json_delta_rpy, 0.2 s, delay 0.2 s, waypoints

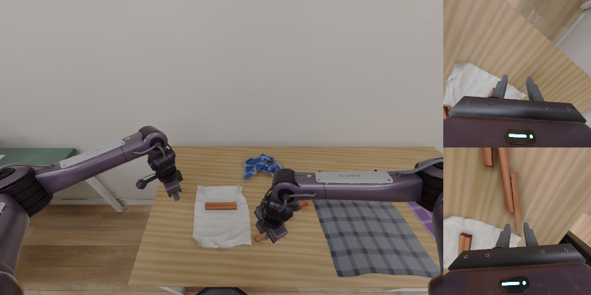R 350 -160 874, 0 0 -100, -90 -43 0, 27. L 481 190 923, 0 0 -100, 86 50 0, 40. Base. Head 0 45. Camera 138 0 1533, 70 0 -71, 0 -100 0

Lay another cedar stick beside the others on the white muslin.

{"right": {"position": {"x": 0.3, "y": -0.8, "z": -29.6}, "rotation": {"roll": 0.0, "pitch": -0.1, "yaw": -0.4}}, "left": {"position": {"x": 0.0, "y": 0.2, "z": 0.0}, "rotation": {"roll": 0.0, "pitch": 0.0, "yaw": 0.6}}, "base": {"forward": 0.3, "left": -0.3, "turn_left": 0.0}, "head": {"pan": 0.1, "tilt": 0.0}}
